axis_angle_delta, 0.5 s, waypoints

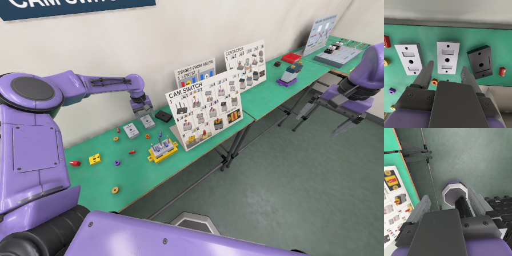R 480 -360 258, 0 0 -100, -64 -76 0, 94. L 591 355 60, 0 0 -100, 60 -80 0, 69. Base. Camera 126 12 586, 63 10 -77, 16 -99 0

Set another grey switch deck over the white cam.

right position: 0.0 0.0 0.0; rotation: 0.48 0.66 0.57 0.5
left position: 0.5 0.6 -1.1; rotation: 0.01 -0.04 1.00 7.4
base: 0.0 0.0 0.0
